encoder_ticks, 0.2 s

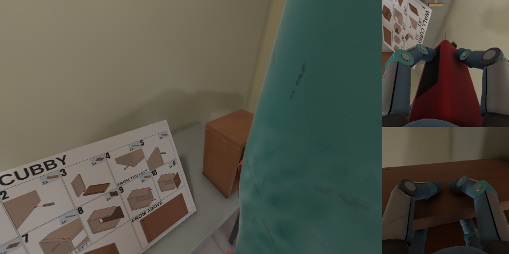R joints -20 75 -82 106 -75 -94 20, 108 -536 147, 89 -38 -26, 11 72 -68, 20, tips 0 -15 122, 15 0 123, 0 18 123, -18 0 122. L joints 73 63 -32 117 94 -86 -69, 442 171 565, 38 -44 -81, 76 65 0, 35, tips 0 24 122, 24 0 123, 0 -24 122, -24 0 122. Torso joints 661. Base. Head -60 32. Camera 121 -77 456, 43 -73 -53, -86 -51 0
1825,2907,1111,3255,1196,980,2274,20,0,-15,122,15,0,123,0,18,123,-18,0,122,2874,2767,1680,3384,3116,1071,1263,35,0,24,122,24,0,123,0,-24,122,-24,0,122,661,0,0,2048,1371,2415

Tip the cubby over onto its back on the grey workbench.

1825,2906,1111,3254,1196,979,2273,5,0,2,112,-12,0,105,0,-11,105,8,0,105,2875,2768,1680,3384,3118,1070,1263,20,0,-3,106,-15,2,96,-1,13,97,13,2,97,661,0,0,2048,1371,2415
